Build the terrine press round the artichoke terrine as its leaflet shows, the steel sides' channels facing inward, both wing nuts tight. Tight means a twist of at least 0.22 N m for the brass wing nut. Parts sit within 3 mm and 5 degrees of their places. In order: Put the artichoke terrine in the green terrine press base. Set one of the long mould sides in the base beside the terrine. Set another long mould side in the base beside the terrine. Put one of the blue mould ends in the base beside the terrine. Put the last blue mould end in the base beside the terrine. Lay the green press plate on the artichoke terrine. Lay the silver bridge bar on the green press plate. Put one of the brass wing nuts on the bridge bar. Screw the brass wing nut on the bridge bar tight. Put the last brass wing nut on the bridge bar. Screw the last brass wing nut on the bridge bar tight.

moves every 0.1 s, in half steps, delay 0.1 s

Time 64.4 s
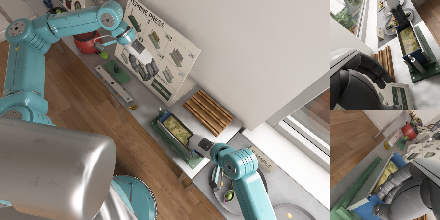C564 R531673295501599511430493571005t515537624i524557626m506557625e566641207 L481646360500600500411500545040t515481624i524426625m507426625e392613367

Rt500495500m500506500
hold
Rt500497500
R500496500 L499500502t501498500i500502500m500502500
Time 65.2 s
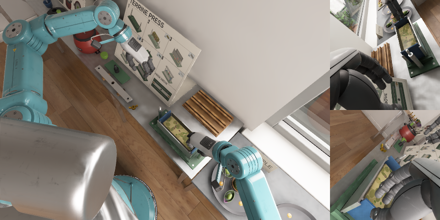C564 R531666295501599511430493571017t515530624i524562626m506563625e567638208 L477648365500600500411500545036t515479624i524427625m507428625e389614366

R548426459504512506500t500501500 L424532573t500499500i500500501m500501500e449506482
R581456435506518511500 L421532576t500502501m500498501
R598476420507522514500 L420532578t500504501i500499500
R603482420508522512500 L419534580
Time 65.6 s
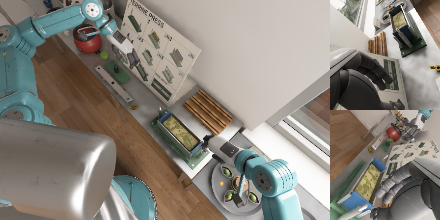C564 R543652285497599515437486577017t515531625i524562626m506563625e568631198 L460655380500600500411500545034t515477624i524428626m507429625e379617363

R602482422506524511500 L422542577
R599482423506524511500 L429552571
R591484426506520511500 L448564550
R581486435505518509500 L469572531
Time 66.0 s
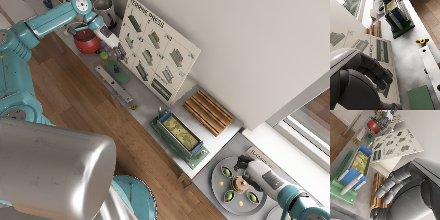C564 R564648269491597522453477585017t515531625i524562626m506563625e562628177 L445664396500600499411501545036t515479624i524428625m507428626e375619361

R560490453504514506500 L485562516
R540492469502510505500 L495542507
R519496484 L500520500
hold
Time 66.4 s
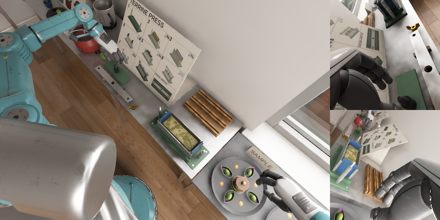C564 R575645260489596526462472588017t515531625i524562626m506563625e559625169 L442676399500600499411500545036t515479624i524428625m507428626e375622361

hold
L500500500
L500504500
L500520500
L499538502
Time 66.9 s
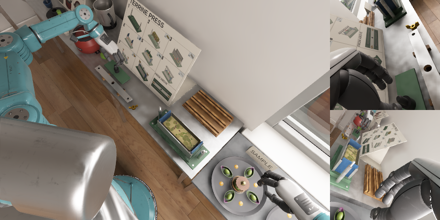C564 R575645260489596525462472588017t515531625i524562626m506563625e559625169 L442677398500600500411500545036t515479624i524428625m507428626e375622361

L499550502
L499552502
L499546502
L500538500e507502503
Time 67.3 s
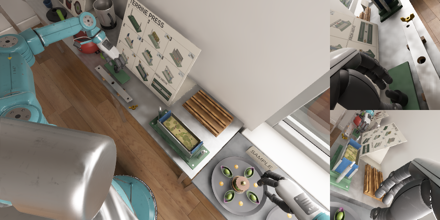C564 R575645260489596525462472588017t515531625i524562626m506563625e559625169 L442686399500600500411500545036t515479624i524428625m507428626e376624361

L500522500
L500506500503500499500
hold
Lt500496500i500503500m500503500
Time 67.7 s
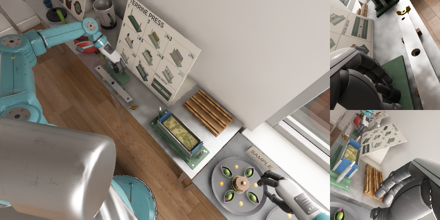C564 R575645260489596525462472588017t515531625i524562626m506563625e559625169 L441691399500600500411500545036t515479624i524428625m507428626e377624361

Lt500494500i500505500m500506500
Li500505500
Lt500495500i500505500m500506500
Lt500496500i500505500m500506500
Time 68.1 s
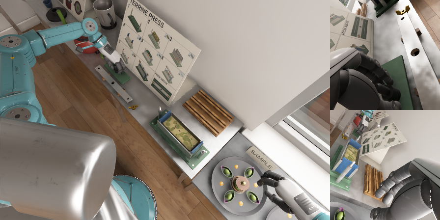C564 R575645260489596525462472588017t515531625i524562626m506563625e559625169 L441691399500600501411500545026t515474624i524432625m507433626e376624361

Lt500496500i500505500m500506500
Lt500498500i500505500m500506500
Lt500497499i500501499m500502499
Lt501491498i499503499m499503498
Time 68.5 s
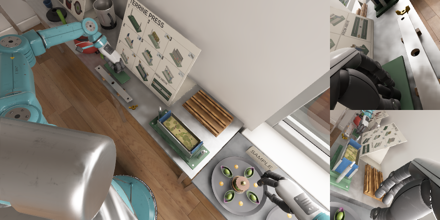C564 R575645260489596525462472588017t515531625i524562626m506563625e559625169 L442691399500600501411500545019t515472625i524438626m507438626e376624361

Lt501486496i499504498m499505497
Lt501486496i499505498
Lt501486496i499507498m500507497
hold
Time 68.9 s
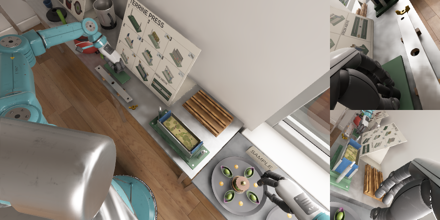C564 R575645260489596525462472588017t515531625i524562626m506563625e559625169 L441691399500600501411500545017t516469624i524437625m506438626e376624361

hold
L503474499
L507446494
L520422478
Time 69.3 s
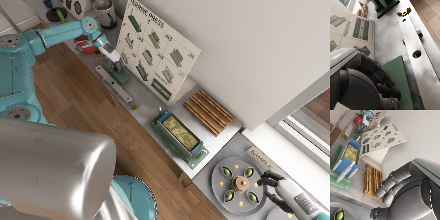C564 R575645260489596525462472588017t515531625i524562626m506563625e559625169 L442687399500600501411500545017t516470624i524437625m506438625e376624361

L535414456
L552422434
L565438418497498501500
L572446410
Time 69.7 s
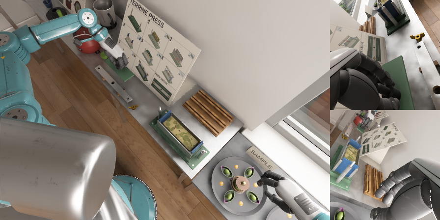C564 R575645260489596525462472588017t515531625i524562626m506563625e559625169 L450671388500600501411499545017t516470624i524437625m506438625e373620360

L575448409
L574450411e526486515
Re499494497 L575452409e540482518
L575456409e550482520
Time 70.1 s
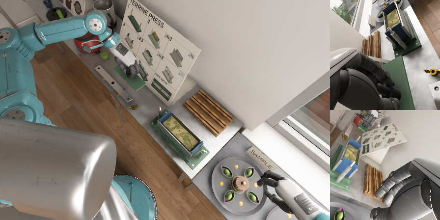C564 R575646260489596525462472588017t515531625i524562626m506563625e559625169 L466660369499600501410499544017t516470624i524437625m506438625e377618362

L578464406
L580476407
R502502501 L584486406498498499500
L584492406e590484516
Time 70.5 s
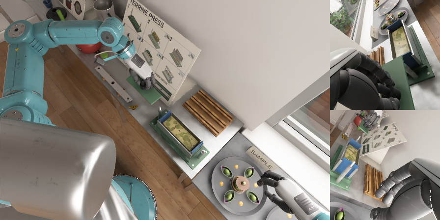C564 R575646260489596525462472588017t515531625i524562626m506563625e559624169 L483654350499600500410499544017t516470624i524437625m506438625e390615367

L586496407e601482510
L586500407e604478502
L586500407
L584502408
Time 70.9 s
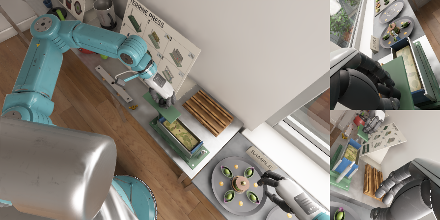C564 R576645260489596525462472588017t515531625i524562626m506563625e559625169 L501653330499600500410499544017t516470624i524437625m506438625e411611369

L581508414
L560534435t500487496
L537556461e548518487
L517558485499498497500
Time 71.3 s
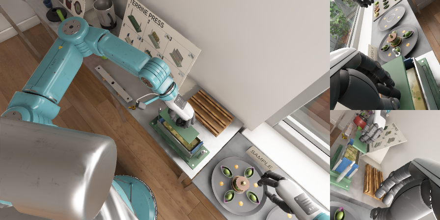C564 R576646260489596525462472588017t515531625i524562626m506563625e559625169 L516658314499600500410499544017t515469624i524437625m506438625e433610365

L505544498
L499526502
hold
hold
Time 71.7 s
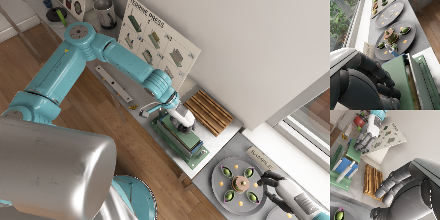C564 R575646260489596525462472588017t515531625i524562626m506563625e559625169 L517666313500600499410500543017t515470624i524437625m506438625e436614365

hold
L500502500
L502506501501500503500
L502508501
L502510501501498503500
L500510500
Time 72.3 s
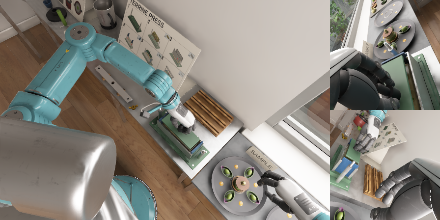C564 R576646260489596525462472588017t515531625i524562626m506563625e559625169 L518667313499600500410499543017t515470624i524437625m506438625e436614365

L500510500
L500510500
L500510500
L500510500
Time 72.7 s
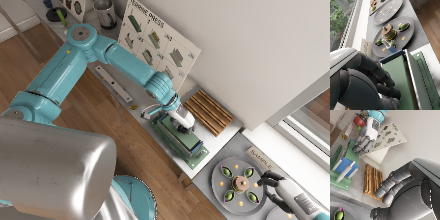C564 R576646260489596525462472588017t515531625i524562626m506563625e559625169 L517669313498600500409498542017t515470624i524437625m506438625e437616365

L500510500
L500510500
L500510500
L500510500
